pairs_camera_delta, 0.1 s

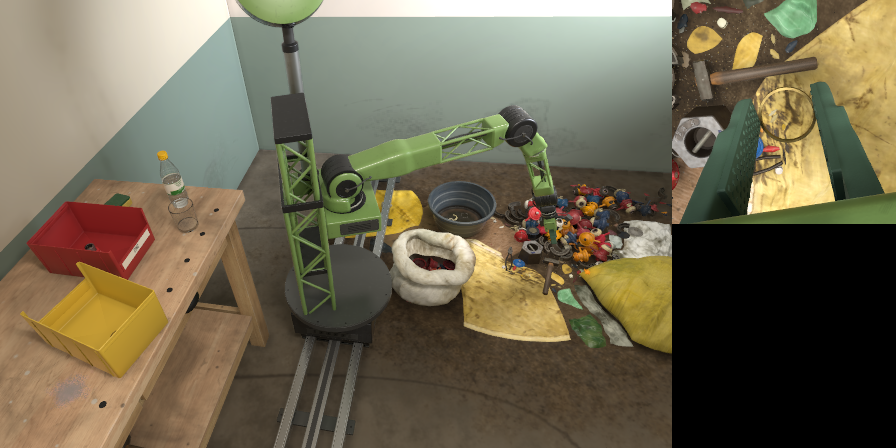R 1018 76 2240, 36 83 44, -35 55 -75, 37. Base. Camera 1948, -8 -73 -68

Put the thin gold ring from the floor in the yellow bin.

position x=-10 y=-36 z=-41 rotation rx=+0.3 ry=-1.6 rz=-3.8 grip=-7 | base forward=+0 left=+0 turn_left=+0.0
